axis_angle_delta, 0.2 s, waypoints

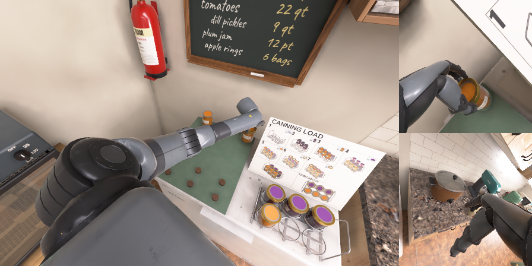R 430 -499 443, 2 -1 -100, 82 -57 2, 96, tips 17 -13 122, 29 106 123, 6 107 125, -18 107 121. L 751 211 117, -1 1 -100, -100 7 1, 66, tips 17 -5 124, 27 -87 125, 6 -88 124, -13 -42 57. Base. Camera 110 51 740, 51 43 -75, 65 -76 0

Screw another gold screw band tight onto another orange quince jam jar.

right position: 0.0 0.0 0.0
left position: 0.0 0.0 0.0; rotation: -0.32 -0.89 -0.32 0.1; gripper: 5.1; thumb: 0.0 -1.6 -0.1; index: -0.1 0.8 0.0; middle: 0.0 0.9 -0.1; ring: 0.0 0.0 0.0
